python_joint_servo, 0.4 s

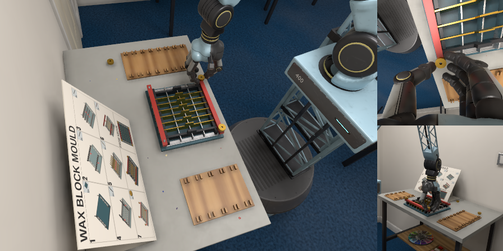R joints 73 33 37 134 -48 26 29, 401 -295 867, -1 0 -100, 90 -43 -1, 25, tips 0 -21 175, 30 18 178, 0 27 178, -30 18 178. Torso joints 505. Camera 836 243 1610, -32 -40 -86, -88 46 11
arm.servo_j([1.272, 0.575, 0.641, 2.347, -0.829, 0.458, 0.512])
arm.gripper.move(0.025)
arm.move_thumb(0.000, -0.021, 0.175)
arm.move_index(0.030, 0.018, 0.178)
arm.move_middle(0.000, 0.027, 0.178)
arm.move_ring(-0.030, 0.018, 0.178)
torso.move(0.505)

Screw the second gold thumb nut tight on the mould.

arm.servo_j([1.259, 0.569, 0.626, 2.349, -0.815, 0.451, 0.552])
arm.gripper.move(0.014)
arm.move_thumb(0.000, -0.019, 0.175)
arm.move_index(0.030, 0.013, 0.177)
arm.move_middle(0.000, 0.018, 0.177)
arm.move_ring(-0.030, 0.013, 0.177)
